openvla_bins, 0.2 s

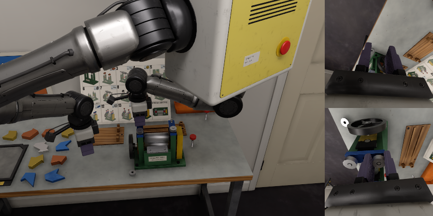R -88 47 1069, 1 82 57, -19 -56 81, 23. L -254 132 932, 1 82 57, -39 -53 76, 31. Base. Camera 830, -1 -82 -57

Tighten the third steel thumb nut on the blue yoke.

128 128 128 128 128 128 104 128 128 128 128 128 128 84 128 128 128
